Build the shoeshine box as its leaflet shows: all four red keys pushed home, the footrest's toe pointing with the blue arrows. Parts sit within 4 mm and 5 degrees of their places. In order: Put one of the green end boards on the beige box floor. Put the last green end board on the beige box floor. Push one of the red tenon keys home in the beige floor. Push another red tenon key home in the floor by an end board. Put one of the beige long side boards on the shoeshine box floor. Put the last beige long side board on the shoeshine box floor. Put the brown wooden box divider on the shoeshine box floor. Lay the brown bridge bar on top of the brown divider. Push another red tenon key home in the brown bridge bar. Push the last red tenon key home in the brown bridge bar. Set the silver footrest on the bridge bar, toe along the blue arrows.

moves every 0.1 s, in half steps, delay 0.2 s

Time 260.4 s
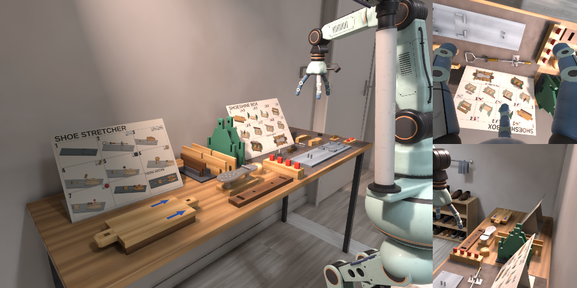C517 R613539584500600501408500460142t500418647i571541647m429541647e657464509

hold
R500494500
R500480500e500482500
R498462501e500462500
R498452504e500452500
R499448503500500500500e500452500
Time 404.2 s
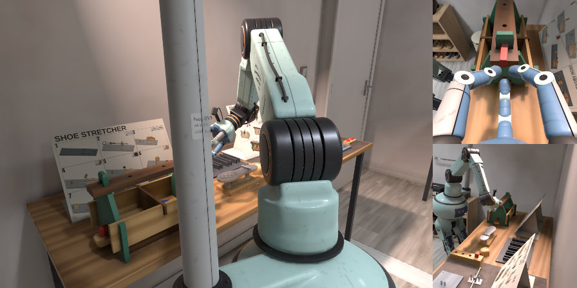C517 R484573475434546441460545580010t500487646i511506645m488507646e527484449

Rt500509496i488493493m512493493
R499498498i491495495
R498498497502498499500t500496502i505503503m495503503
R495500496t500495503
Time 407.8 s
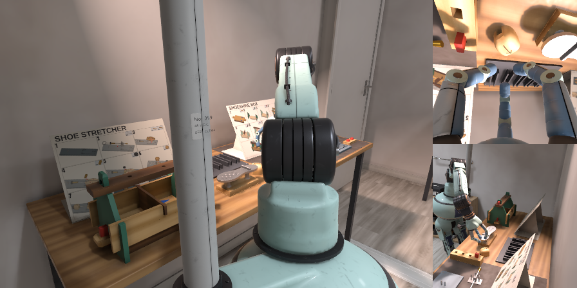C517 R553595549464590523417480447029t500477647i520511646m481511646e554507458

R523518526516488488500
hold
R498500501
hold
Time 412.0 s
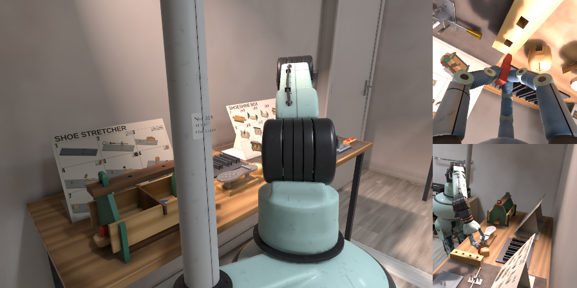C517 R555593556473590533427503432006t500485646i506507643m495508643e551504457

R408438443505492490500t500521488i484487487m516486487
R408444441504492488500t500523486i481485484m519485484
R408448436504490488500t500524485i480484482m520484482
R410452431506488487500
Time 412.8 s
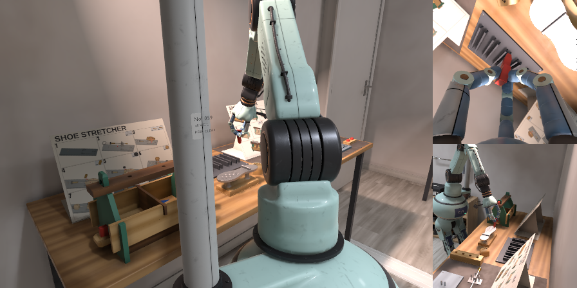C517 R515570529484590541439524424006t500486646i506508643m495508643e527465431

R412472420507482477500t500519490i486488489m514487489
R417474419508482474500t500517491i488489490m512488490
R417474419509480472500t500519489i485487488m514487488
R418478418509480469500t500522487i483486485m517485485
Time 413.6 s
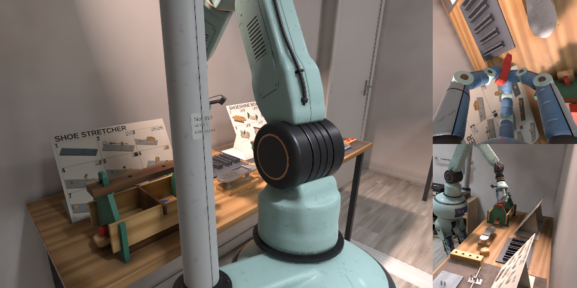C517 R477558493508585552481553417006t500485646i506508643m495508643e512451404

R417488408503476459500i480484483
R417490408502478457500
R418492407499478456500
R417494405497478455500t500524486
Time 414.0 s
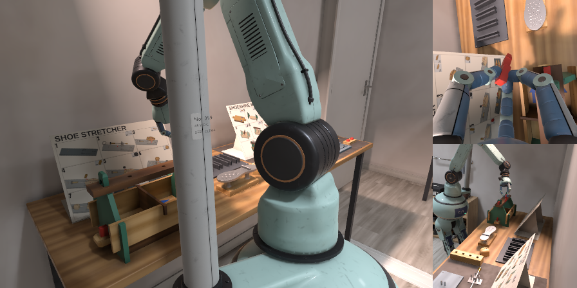C517 R459555473524577558513557419006t500486646i506508643m495508643e502452399

R420496406495482456500
R419498404495484456500
R418502402494484459500
R420504406492486463500
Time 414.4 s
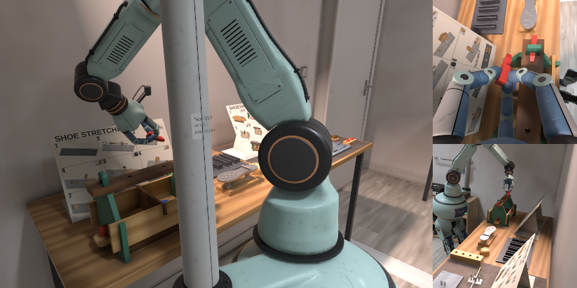C517 R441553452539568562543546422006t500486646i506508643m495508643e485459394

R423506406491490466500
R424510404491490466500
R425520403492490467500
R427530401491492470500
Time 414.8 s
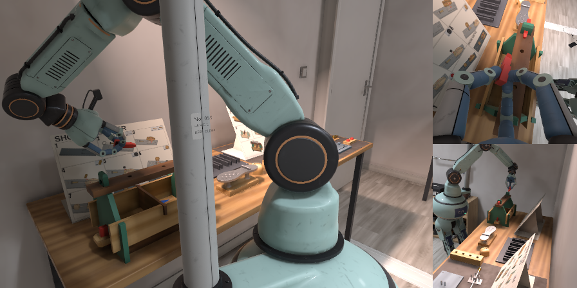C517 R424553431550559563560529426006t500486646i506508643m495508643e467471385

R438550409492494472500
R451564422493494476500
R472568445494496483500
R491558473496498489500
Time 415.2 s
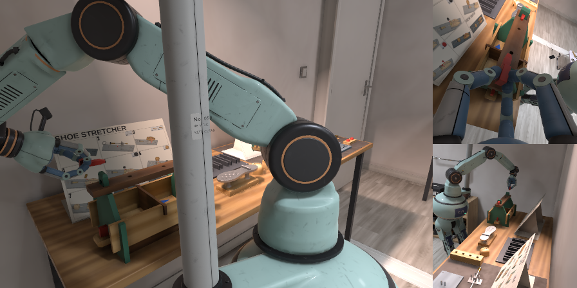C517 R410563410558551564569511428006t500486646i506508643m495508643e451490375

R498536489t500521487i483486485m517485485
Rt500517491i488489490m512488490
hold
Ri488489491
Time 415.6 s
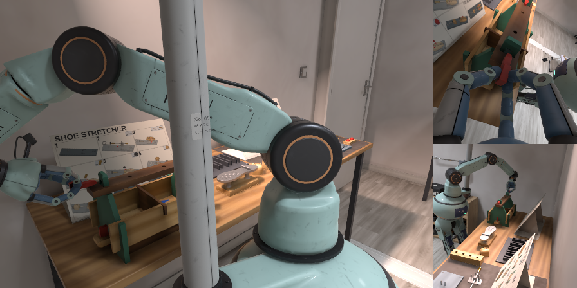C517 R409571406560548564570506429006t500486646i506508643m495508643e448498373

R501500502
R504504507495502499500
R508508514489502497500
R513506518
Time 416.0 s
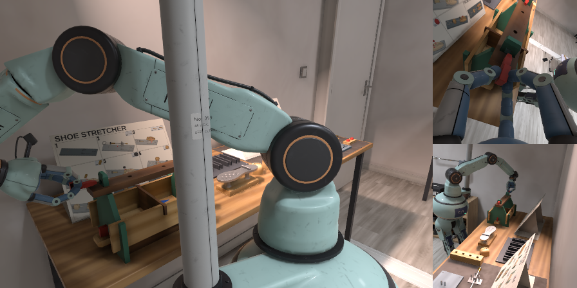C517 R410571407561549562570505428006t500485646i506508643m495508643e448497373

R517504518
R520502518
R517500518
R511500510
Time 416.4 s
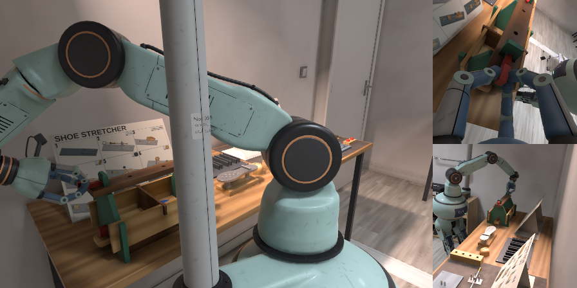C517 R413572411561551560569502428006t500485646i506508643m495508643e449494376

R504500502
hold
hold
Rt500509496i494494496m506494496
Rt500501500i499500500m501500500
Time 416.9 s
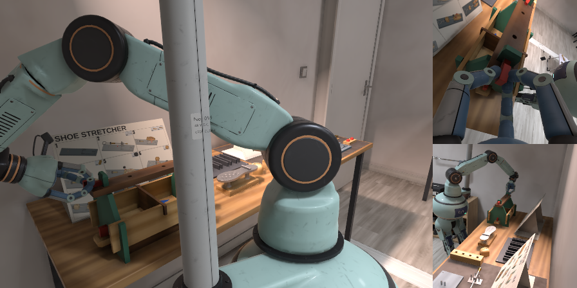C517 R415572412561551560569502428006t500485646i506508643m495508643e450493377

Rt500498500i502501500m498501500
Rt500496500i503502500m497502500
Rt500492499i508503501m492503501
Rt500492499i510503502m489503502
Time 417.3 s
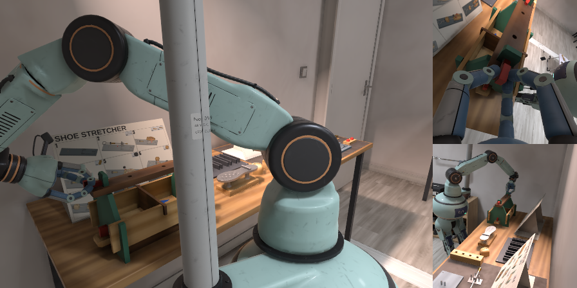C517 R415572412561551560569502428011t500482647i508509643m493509643e450493377

Rt500495500i510502503m487503504
Ri507501502m486503504
R492498495502502503500m485503504
R480490482507508508500m484504504
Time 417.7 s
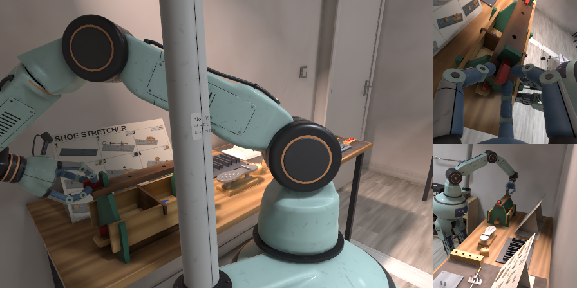C517 R414572412561551560569502428026t500475646i518511646m487510644e450493377

R472492477519518516500t500512500i492495500m507495501
R473504481535532531500t500506498i493496497m510496497
R478512487539536535500t500504500i497498500m506499499
R486512492533530527500t500504500i497498500m506498499
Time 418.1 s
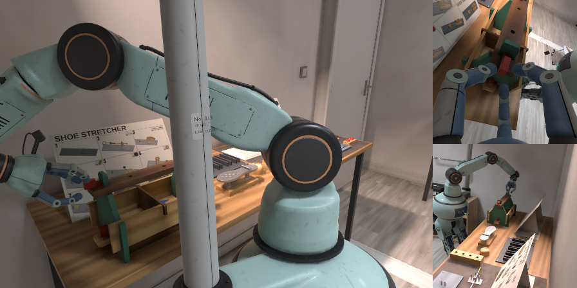C517 R409571408563551559556523421021t500483646i515509646m481510647e447498375

R491508496520518518500t500503501i499499502m502499501
R497502499510508508500t500504500i498498501
R500500500t500502500i498499500m504498500
Rt500507497i491495496m509495496
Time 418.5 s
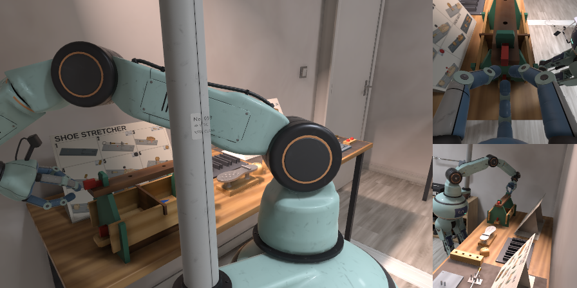C517 R407573407564550558539544419015t500485647i513507647m485509646e445503374

Rt500515492i482490488m518490489
R501500502t500503499i496498498m503498498
R502500503t500504498i494497497m505497497
R503500505t500496503i504502503m496502503
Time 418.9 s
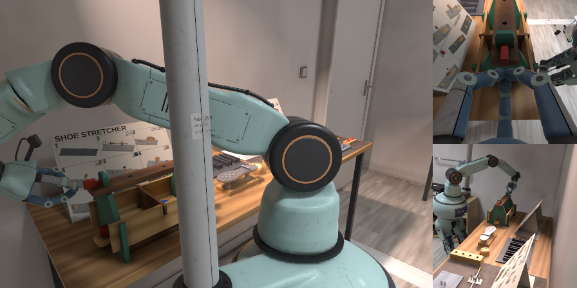C517 R407573407564550558539544419000t500492644i506503643m493504643e445503374

R506500506t500495502i505503503m496502503
R509500507
R511502510
R512500512
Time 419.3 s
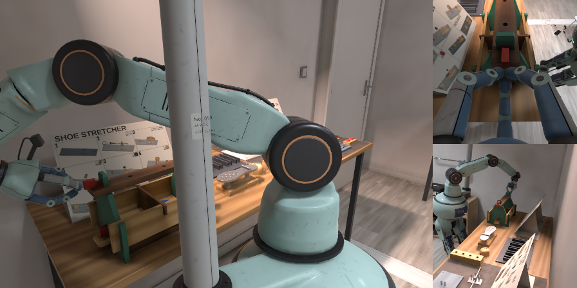C517 R409573408564550558539543419008t500487646i510506646m490506646e446501375

R513500511498500501500
R513500511
R513500511
R510500508
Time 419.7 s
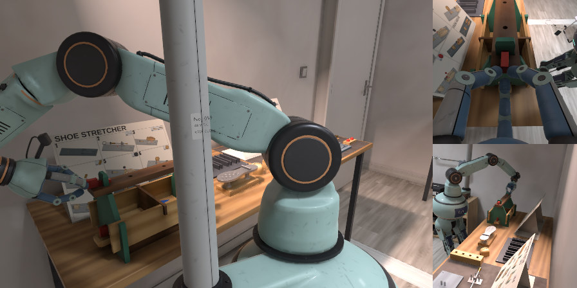C517 R411573411564551558539543419010t500487646i511506646m489506646e447498377

hold
hold
hold
R483496487t500488500i511506500m489507500
R469490479t500478500i521512500m478513500
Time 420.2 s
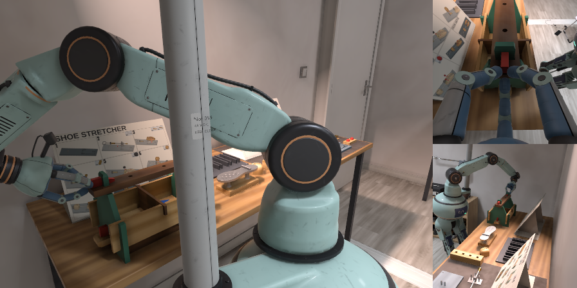C517 R413573412564551558539543419010t500487646i511507646m489506646e448497377

R472476500t500473500i524514500m475514500
R485462533
R503450571502500503500t500490500
R521448597501502506500
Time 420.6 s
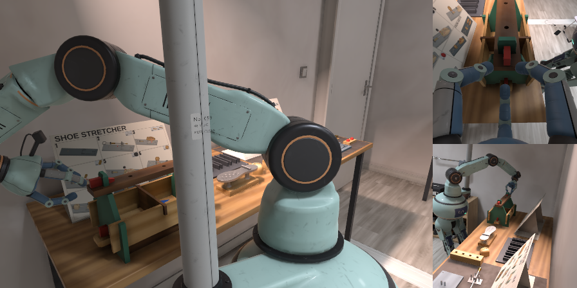C517 R407569411564551558539543419056t500463647i530518647m469518646e447500377

R539452607502504511500i502501500
R550462607502508515500
R563474605502510520500
R571484602503512521500
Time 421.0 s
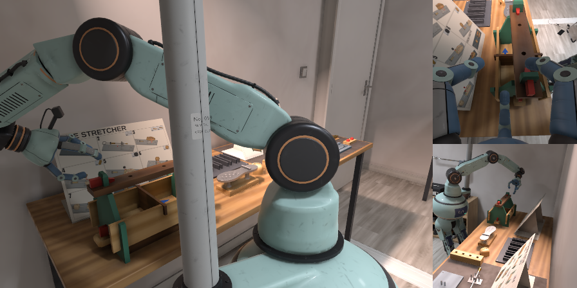C517 R413559432562554556534546418069t500457647i537521647m463521646e455488389

R579494597504514526500
R584504594503516528500
R587510588502520531500
R589514582502522531500
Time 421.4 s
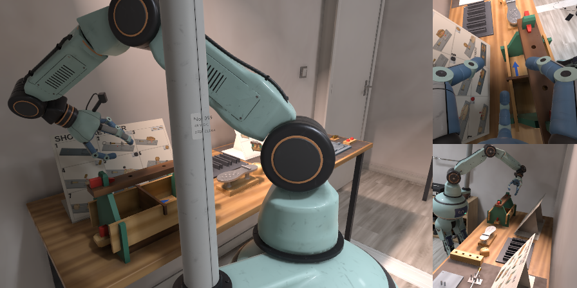C517 R429556454557564552517552417069t500457647i537521647m463521646e470474400

R592518583502524534500
R594524579502526534500
R595528573500526531500
R595530573500526531500
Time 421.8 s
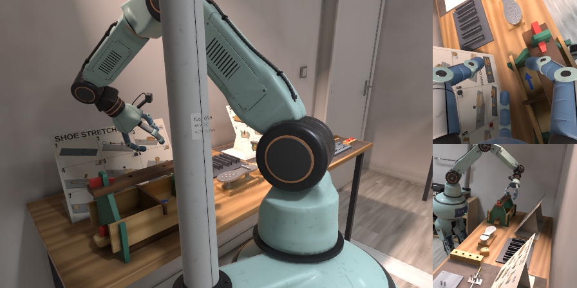C517 R449561473548576543489554417069t500457647i537521647m463521646e485465409

R596534571499526529500
R598538567498526527500
R600540566497524525500
R598542563497522523500
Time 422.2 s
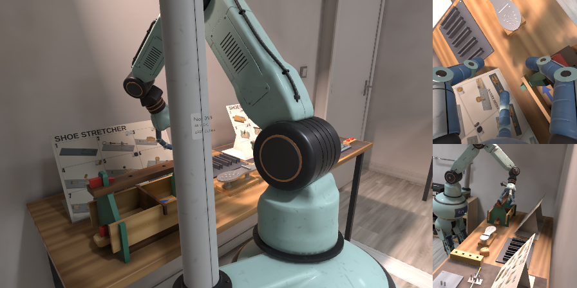C517 R471568488538586533460548422069t500457647i537521647m463521646e497463417

R596546559497520518500
R599550557498520515500
R598550555497516514500
R600552554497514511500
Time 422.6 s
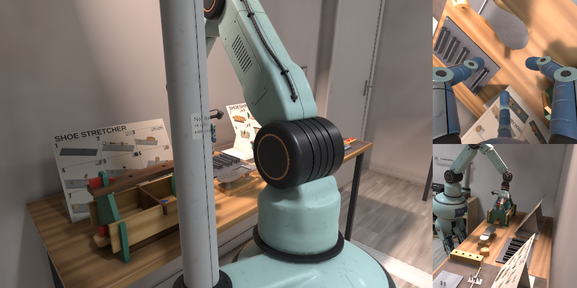C517 R493578501528592525441538429069t500457647i537521647m463521646e507466427

R600556550498510508500
R592554545499508505500
R573542533500506504500
R554532524499504503500
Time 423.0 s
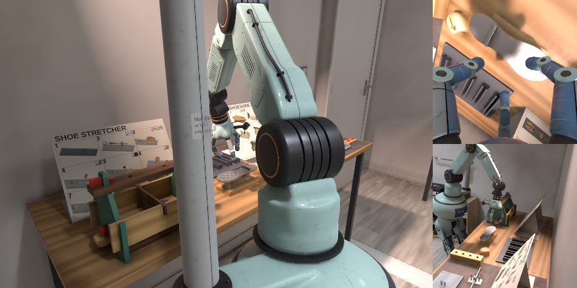C517 R514590513523595520431531434069t500457647i537521647m463521646e516473438

R526516512501502502500
hold
hold
R499500498
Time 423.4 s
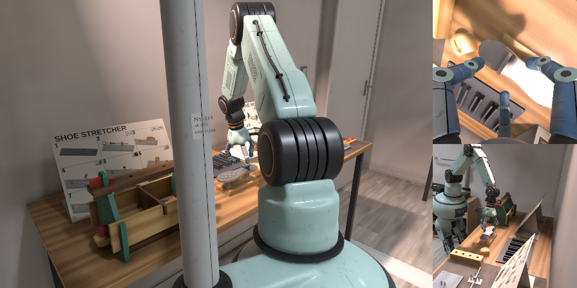C517 R524596517521596519429529436069t500457647i537521647m463521646e520476441

hold
hold
hold
hold
R501524497499500498500
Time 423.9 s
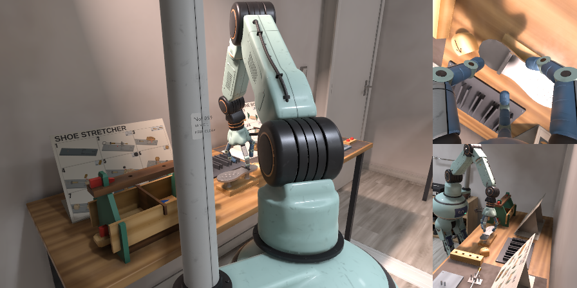C517 R524596517522596520429529436069t500457647i537521647m463521646e520476441

R500548496
R499550498499500498500
R500538500
R502520499
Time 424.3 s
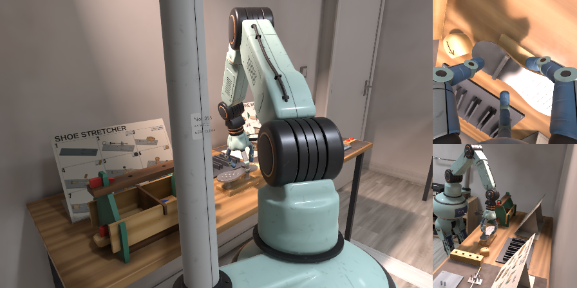C517 R524604516523596519429529436069t500457647i537521647m463521646e519480444

R500506500
hold
Rt500506500i495497500m505498500
Rt500512500i490494500m510495500
Rt500512500i490494500m510495500
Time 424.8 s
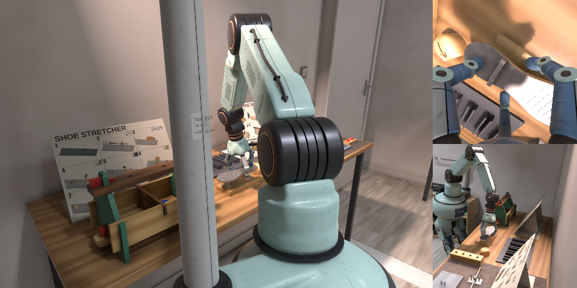C517 R524607516523596519429530436069t500457647i537521647m463521646e519482446

Rt500512500i490494500m510494500
Rt500511500i490494500m510494500
Rt500505498i493496497m506497498
Rt500513494i481490491m518490492
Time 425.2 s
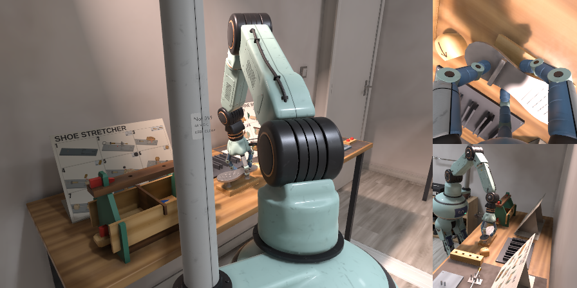C517 R524606516523595519429530436048t500469647i529516647m471516647e519482445

Rt500521489i470484483m529484484
R502500499t500522490i468484482m531484483
R500486500t500518492
R499470498
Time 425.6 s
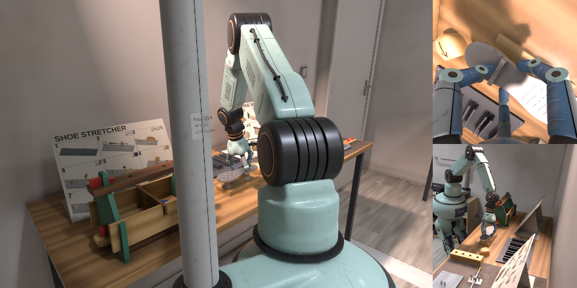C517 R524606516523595519429530436039t500476644i527512646m473512646e519482445

R499460498
R500464500t500514493i468487483m532488483
R500478500
hold
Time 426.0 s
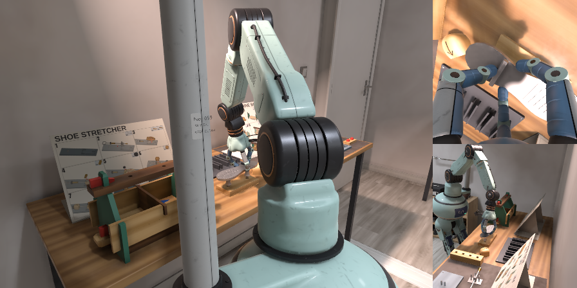C517 R524600516523595519429530436038t500479644i527511646m472512646e519478443

hold
Ri468488482m532488483
R498494497499502503500
R485476486501516506500
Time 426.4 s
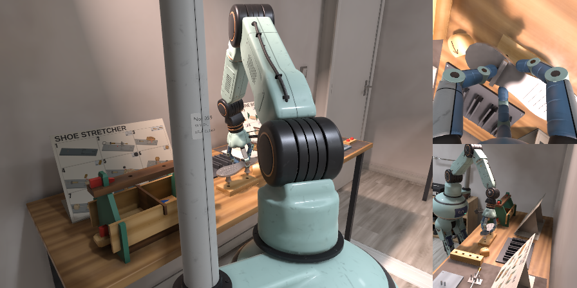C517 R524599516523595519429530436038t500479643i527511646m473512646e519477442

R468454470502530511500
R450430455503542512500i467489483m533489483
R440416447502550515500
R437414442503554517500
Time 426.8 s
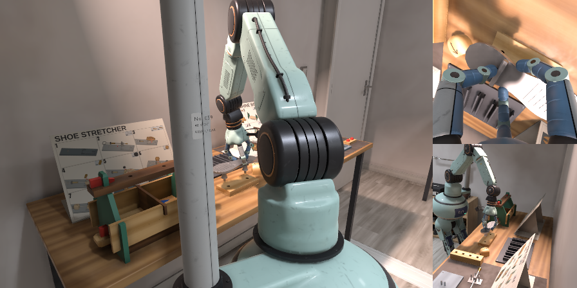C517 R519592512521596517418527449038t500479643i527512646m473512646e518470436

R440422443501556518500t500513494i466489482m533489483
R442428446500558516500
R444436450499558514500
R446442453498558515500
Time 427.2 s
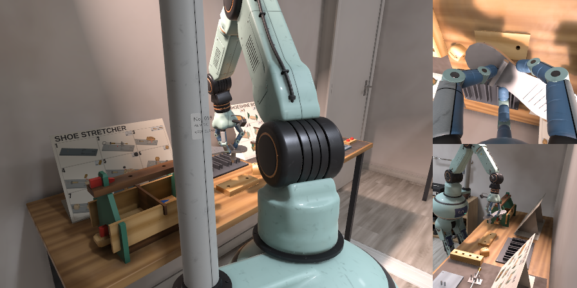C517 R505574499515598513402517487038t500479643i527512646m473513646e516460422

R449446454498558515500
R453450456498558513500t500512495m534489482
R453454456497558514500
R451458457497558514500i465490482
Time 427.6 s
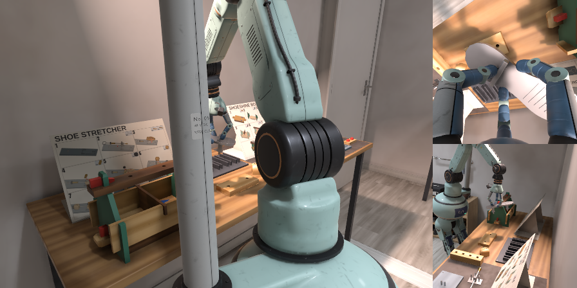C517 R494562489510599507405507530038t500479643i527512646m473513646e516455413

R454462458496558512500
R454464458495558510500
R454466458493560509500
R455472457493558509500t500511495i465490481m534490482
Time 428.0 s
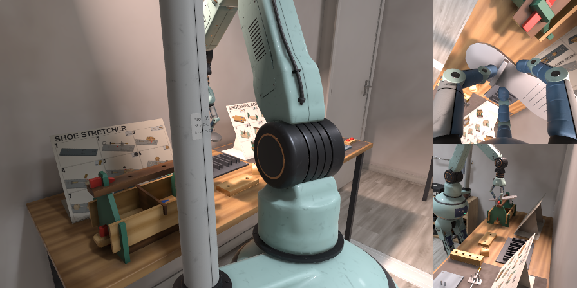C517 R483553479503600502427501568038t500479643i527512646m473513646e516451407

R455474457492558510500
R453476456491558508500
R452480454490558506500
R452486454489558504500
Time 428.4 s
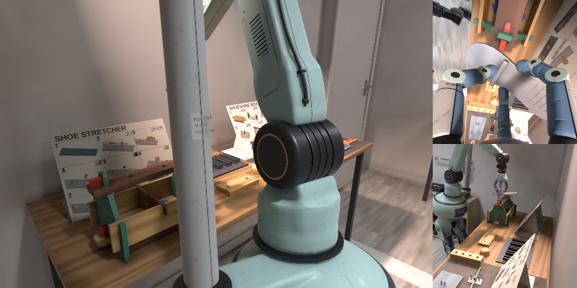C517 R473547470497600497464502593038t500479643i527512646m473513646e516450402

R452490452489558504500t500510495i465491481m534491482
R449498446489558504500
R448504445488556503500
R442510442487556501500t500509496i466491482
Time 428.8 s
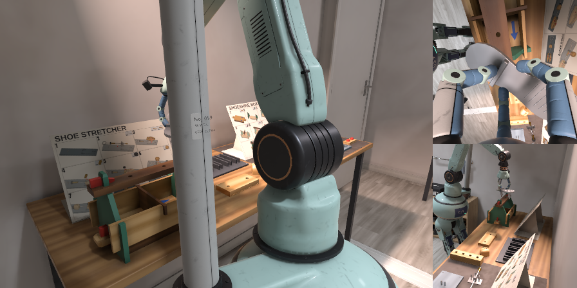C517 R462545459491599491507509599038t500479643i526513646m473513646e515449399

R440518438487556501500
R437530433486556499500
R438538432486554499500
R451534445487544501500t500508497i465490481m535492482
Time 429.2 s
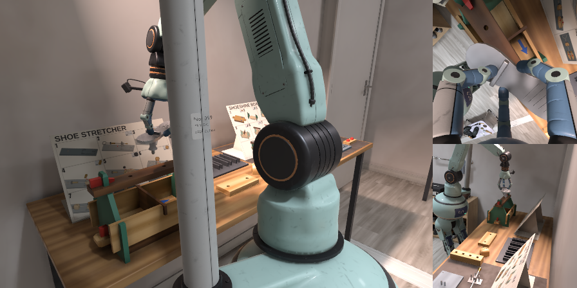C517 R448549446485598486548519586038t500479643i526513646m473513646e512449398

R466526462489534502500
R483512482496520500500
Rt500507497i466491482
R502500499500500500500
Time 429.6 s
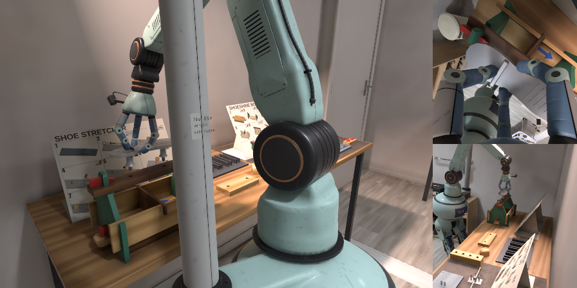C517 R438556435481597483571526565038t500479643i526513646m473514646e508450398

hold
R501500502
R502506503501500495500
R502516503502500492500
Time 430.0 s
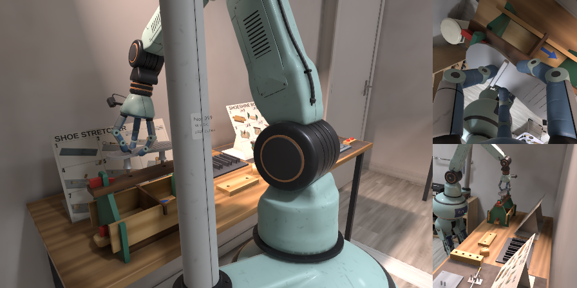C517 R438556435480596483572526564038t500479643i527513646m473514646e508450398

R502520503
R501516502501498497500t500506498i465492482m536492482
R502508499
hold
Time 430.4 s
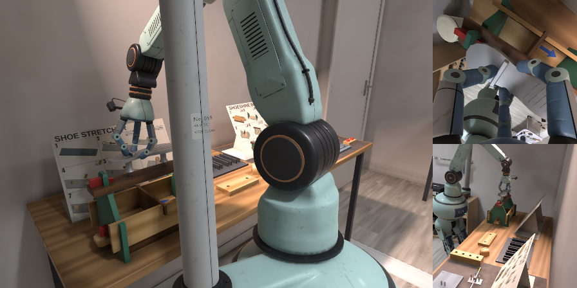C517 R439560435484597483573523565038t500479643i527513646m473514646e506451400

hold
R500510500
R500518500
R502512499
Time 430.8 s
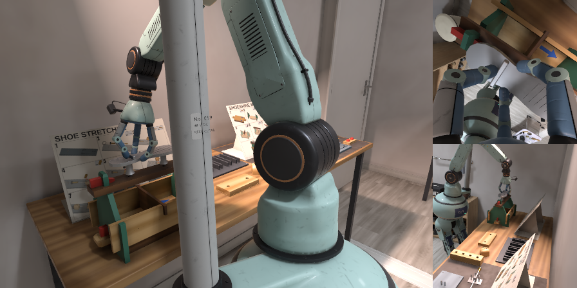C517 R439561435484597483572523565038t500479644i527513646m473514646e505452400

R502502499t500505498i464492481m535493482
hold
hold
R500504500t500502499i482493493m518493493
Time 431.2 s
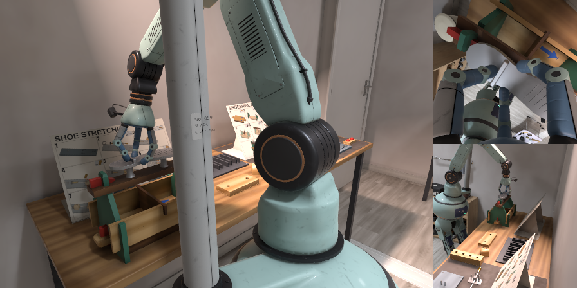C517 R439563435484597483572524565038t500479643i527512646m473514646e505452400

Rt500500501i499500500m501500500
Rt500498500i502501500m498501500
Rt500496500i503503500m497503500
Rt500486501i508506500m492506500
Rt500478503i511509500m488509500
Rt500476503i507506500m493505500
Ri503503500m498502500
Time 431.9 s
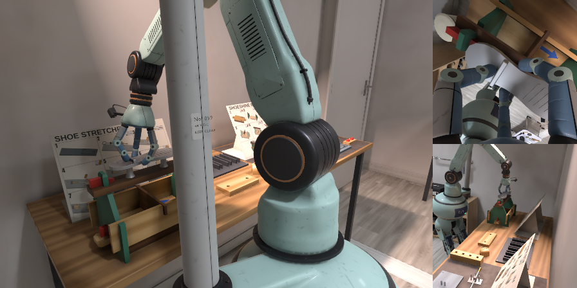C517 R439563435484597483572523565052t500471644i533516646m467518646e505452401

Rt500497500
Rt500504500
hold
hold
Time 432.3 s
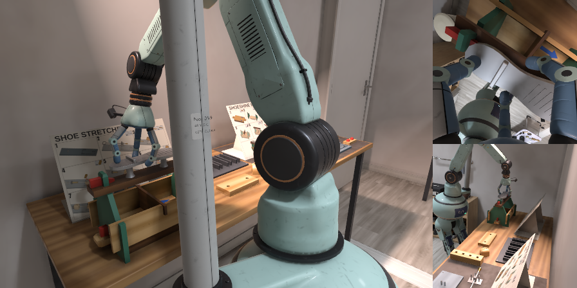C517 R439563435484597483572523565073t500453646i538521646m462521646e505452401

R500484500
R500454500
R510432494
R530426480
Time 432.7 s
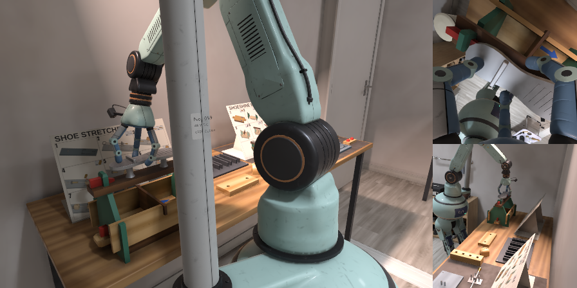C517 R439561435484597483572523565070t500457646i538521646m463521646e506451399

R549426466
R567428455
R571438455
R561454461
